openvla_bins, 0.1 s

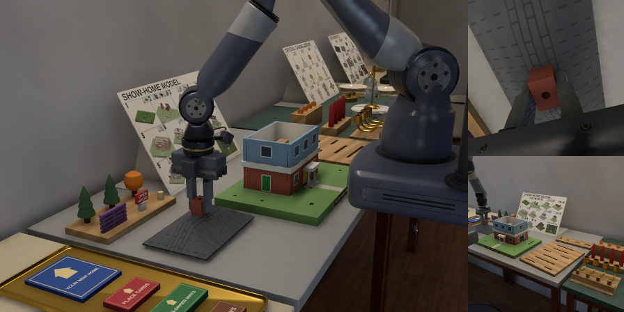R -73 107 1122, 1 95 30, 89 13 -44, 26. Base. Camera 509, -1 -95 -30

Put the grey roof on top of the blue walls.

128 119 126 128 128 128 0 128 128 128
